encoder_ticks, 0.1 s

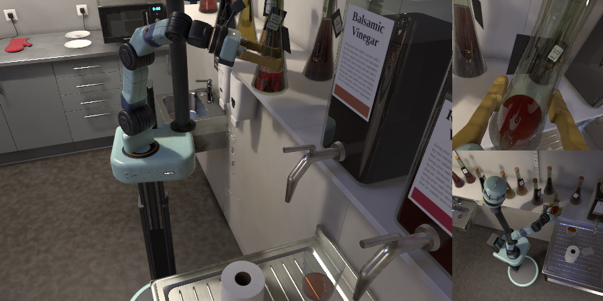R joints -39 5 63 48 55 -46, 278 353 1583, 20 94 -28, 98 -20 1, 56. Torso joints 967. Camera 1059 128 1885, -81 12 -57, 14 99 1
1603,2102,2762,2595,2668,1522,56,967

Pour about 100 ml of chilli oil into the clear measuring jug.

1518,2165,2706,2569,2636,1548,46,967
